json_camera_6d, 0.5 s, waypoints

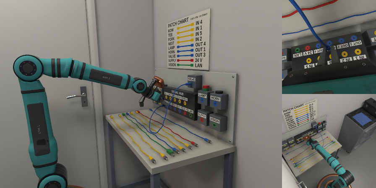R 154 62 1211, 77 50 40, -38 -15 91, 12. Camera 406, -3 -98 -18
{"arm": {"position": [0.154, 0.062, 1.211], "rotation": [-0.519, 0.851, -0.078, -0.380, -0.148, 0.913], "gripper": 0.012}}

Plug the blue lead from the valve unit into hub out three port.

{"arm": {"position": [0.175, 0.090, 1.224], "rotation": [-0.519, 0.851, -0.078, -0.380, -0.148, 0.913], "gripper": 0.000}}
